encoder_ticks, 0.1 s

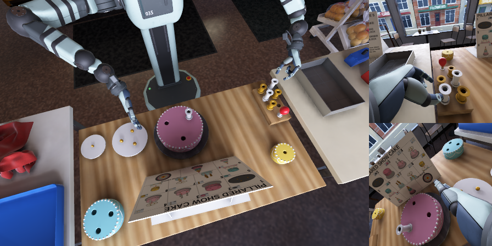R joints 116 60 50 118 19 16 37, 549 -154 207, 36 88 -31, 66 -47 -58, 23, tips 46 87 63, 22 120 81, 4 126 89, -15 122 82. L joints 120 53 -25 70 -54 -14 3, 517 489 124, 21 -63 -75, -95 -33 1, 20, tips 12 -16 105, 13 -62 105, 5 -36 62, -8 -34 55. Torso joints 685. Base. Camera 910 -72 799, -40 7 -91, 28 96 -5
3368,2726,2617,3390,2264,2229,2473,23,46,87,63,22,120,81,4,126,89,-15,122,82,3414,2646,1768,2843,1431,1886,2083,20,12,-16,105,13,-62,105,5,-36,62,-8,-34,55,685,0,0,2048

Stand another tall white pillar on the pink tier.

3368,2727,2617,3390,2264,2229,2473,23,46,87,63,22,120,81,4,128,86,-15,121,83,3419,2642,1764,2851,1432,1890,2081,20,12,-16,105,13,-62,105,5,-37,62,-8,-34,55,685,0,0,2048
